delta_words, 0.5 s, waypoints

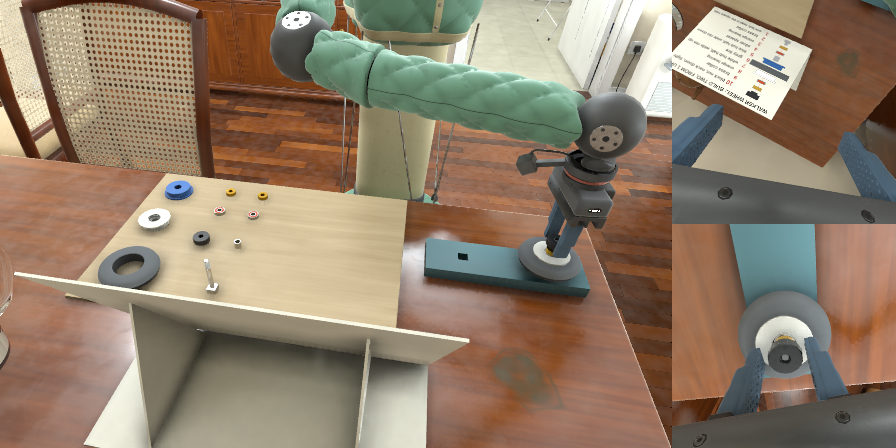R 370 493 557, -1 100 0, 6 0 100, 39. L 235 66 465, -35 90 -27, 94 33 -12, 110. Camera 578, 1 64 77, 100 -1 0

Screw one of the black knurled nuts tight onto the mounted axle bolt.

R down 1 ccw 11 open 1 L right 0
